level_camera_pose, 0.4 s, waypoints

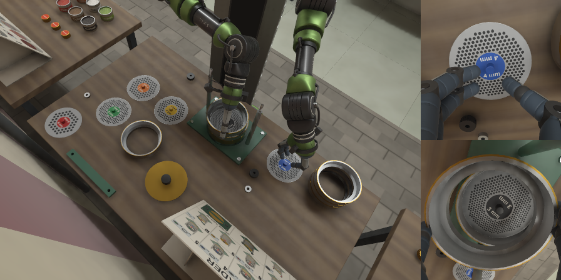R 98 736 475, 0 100 -1, 22 1 97, 126, tips 0 -78 143, 12 76 145, -12 76 145. L 310 797 349, 0 100 0, 56 0 -83, 26, tips 0 22 145, 12 -21 146, -12 -21 147. Base. Camera 851, 5 89 46, 100 -6 0
R524684369500600499522501597126t500500500i500500500m500500500 L578699337500600500556500417026t500500500i500500500m500500500 B500500500

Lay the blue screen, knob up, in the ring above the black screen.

R527686371500600500519500598122t500518506i500484505m500486505
